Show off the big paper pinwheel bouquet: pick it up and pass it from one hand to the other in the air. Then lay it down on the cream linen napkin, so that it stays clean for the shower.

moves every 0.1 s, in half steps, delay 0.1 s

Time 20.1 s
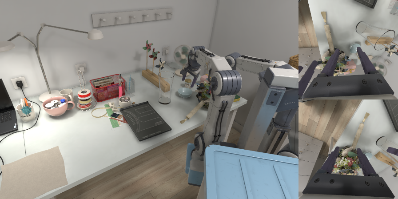C534 R596652489490595529415476547058e647590412 L561641506498590543429468563058e573586406

R442586526522526517500
R452572521519520515500
R465558517514516512500
R479534510
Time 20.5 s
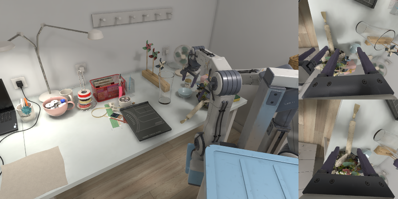C534 R586668495486589544427461556058e642592414 L561641506498590543429468563058e573586406

R491516503505504503500
R497502501
hold
hold
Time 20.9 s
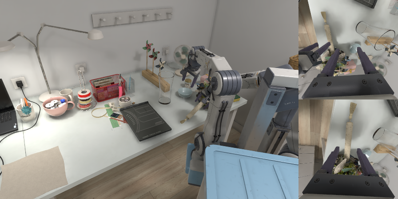C534 R583673496485586548430456557058e640593415 L561641506498590543429468563058e573586406

R509510515
R516524534
R524540554497500501500
R526550565
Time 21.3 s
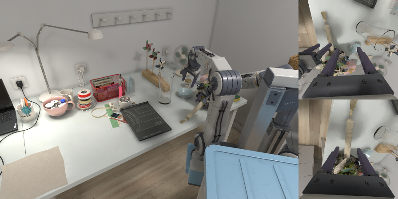C534 R585675500485586548430456557058e639593416 L561641506498590543429468563058e573586406

R521558566
R514562559
R504556545
R501544532
